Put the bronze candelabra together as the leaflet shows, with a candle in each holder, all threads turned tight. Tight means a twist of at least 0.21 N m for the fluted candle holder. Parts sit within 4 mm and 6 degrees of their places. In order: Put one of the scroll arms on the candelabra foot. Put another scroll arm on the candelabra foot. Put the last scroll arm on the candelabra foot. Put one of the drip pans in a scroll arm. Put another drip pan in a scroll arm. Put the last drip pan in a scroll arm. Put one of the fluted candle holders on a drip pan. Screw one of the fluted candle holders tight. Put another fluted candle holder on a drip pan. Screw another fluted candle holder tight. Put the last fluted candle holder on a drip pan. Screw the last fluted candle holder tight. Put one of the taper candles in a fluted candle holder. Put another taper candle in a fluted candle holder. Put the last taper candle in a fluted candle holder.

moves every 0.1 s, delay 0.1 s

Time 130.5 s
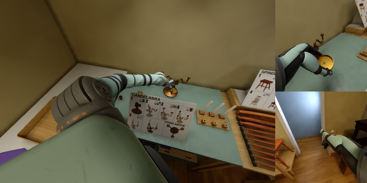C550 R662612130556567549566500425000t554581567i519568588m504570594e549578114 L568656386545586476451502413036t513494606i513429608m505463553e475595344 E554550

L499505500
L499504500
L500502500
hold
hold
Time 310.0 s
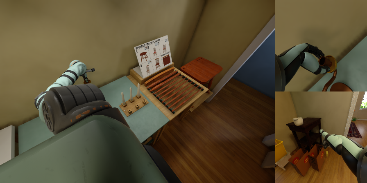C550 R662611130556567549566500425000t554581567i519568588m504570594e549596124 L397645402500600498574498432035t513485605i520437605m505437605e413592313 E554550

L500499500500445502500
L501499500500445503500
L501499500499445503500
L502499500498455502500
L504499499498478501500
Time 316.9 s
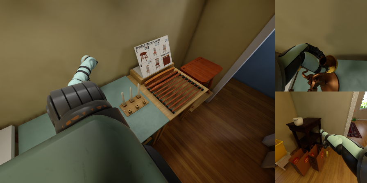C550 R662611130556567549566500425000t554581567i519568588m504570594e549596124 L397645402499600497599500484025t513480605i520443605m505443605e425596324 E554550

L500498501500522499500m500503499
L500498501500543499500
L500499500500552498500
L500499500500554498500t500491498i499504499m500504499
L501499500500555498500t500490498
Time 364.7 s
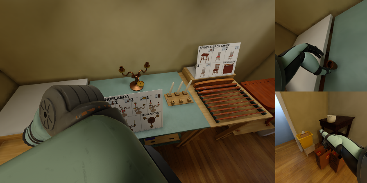C550 R662612130556567549566500425000t554581567i519568588m504570594e549596124 L399676363500600500581500442045t513489605i520432606m505432605e410600283 E554550

hold
hold
L501499501
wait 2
L500500502
hold
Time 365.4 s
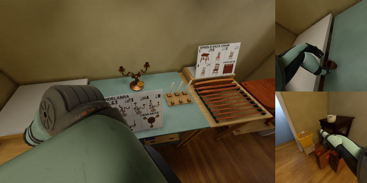C550 R662612130556567549566500425000t554581567i519568588m504570594e549596124 L399676363500600500581499442045t513489605i520432606m505432605e410600283 E554550

hold
L500506500501500501500
L500514499
L501517500
L501516501
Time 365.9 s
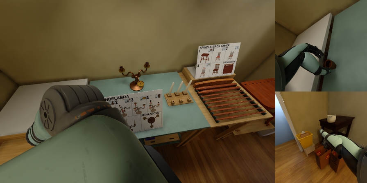C550 R662612130556567549566500425000t554581567i519568588m504570594e549596125 L398681363500600500581501442045t513489605i520432606m505432605e412602285 E554550

L500513500
L501510500
L501505500
hold
hold
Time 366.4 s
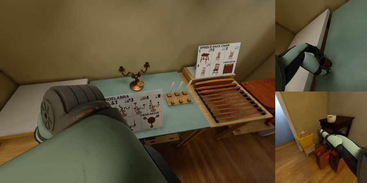C550 R662612130556567549566500425000t554581567i519568588m504570594e549596124 L398687363500600500581501442045t513489605i520432606m505432605e414604286 E554550

Lt500497500i500502500m500503500
Lt500495500i500505500m500505500
Lt500495500
Lt500495500i500505500m500505500
Lt500496500i500506500m500505500
Lt500496500i500506500m500505500
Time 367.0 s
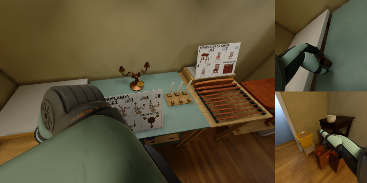C550 R662612130556567549566500425000t554581567i519568588m504570594e549596124 L398687363500600500581501442032t513483605i520438606m505439605e414604286 E554550

Lt500496500i500506500m500505500
Lt500495500i500506500m500505500
Lt500495500i500507500m501500500
Lt500496499i500503499m500501499
Lt500490497i500504498m500504498
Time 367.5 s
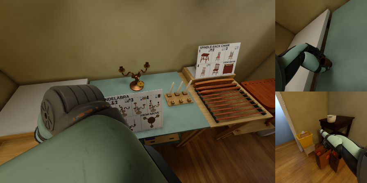C550 R662612130556567549566500425000t554581567i519568588m504570594e549596124 L398687363499600500581501442025t513481605i520444606m505442605e414604286 E554550

Lt501486496i499506497m500507497
Lt501489497i499506498m500505498
Lt501489497i499507498m500506498
Lt501488497
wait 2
Lm499507498
Lt502487497i499507498
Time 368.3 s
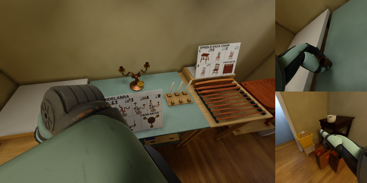C550 R662612130556567549566500425000t554581567i519568588m504570594e549596124 L399687363500600500581501442023t513479604i520444605m506443605e414604286 E554550

hold
hold
L501488501
L502476502500501500500
L507467505500503500500e486486494
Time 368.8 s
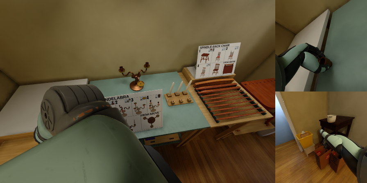C550 R662612130556567549566500425000t554581567i519568588m504570594e549596124 L399683363500600501581501441023t514479604i520444605m505443605e413603284 E554550

L514461509500505500500
L524458514500508500500
L532457519500510501500
L539460521500511501500
L543464522500510500500e499496518
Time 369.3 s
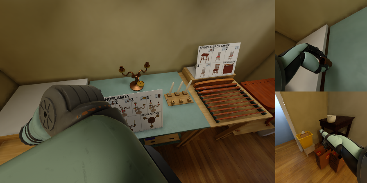C550 R662611130556567549566500425000t554581567i519568588m504570594e550596125 L411662370499600501572502431023t514479604i520444605m505443605e408597286 E554550

L547469522500509500500e504500523
L550473521500508500500e510506525
L552476519500507500500e515510527
L554478518500506500500e520513528
L555479517500505500500e525514530
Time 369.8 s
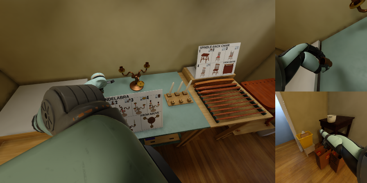C550 R662612130556567549566500425000t554581567i519568588m504570594e549596124 L437647381499600502561503421023t514479604i520444605m505443605e414601300 E554550

L555481516500505500500e529514530
L556482515500505500500e533514530
L556482514500504500500e537513529
L556483513500504499500t500486496m501506498e541512528
L557485513500504499500e543509527
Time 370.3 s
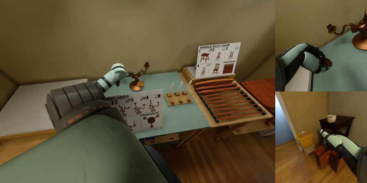C550 R662612130556567549566500425000t554581567i519568588m504570594e549596124 L468637389499600502553503416023t514479604i520444605m505443605e434608316 E554550

L557487513500504500500e545506526
L556489513501504500500e545502524
L551491512501504500500e540499520
L544495511500503499500e534497517
L531505507500502499500e521497511
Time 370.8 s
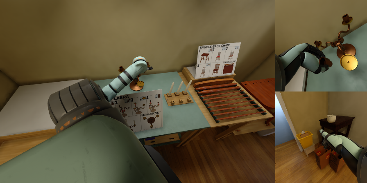C550 R662612130556567549566500425000t554581567i519568588m504570594e549596124 L498631396498600503547503412023t513479604i520444605m506443605e456609329 E554550

L518513504501502499500
L507509502
hold
hold
hold
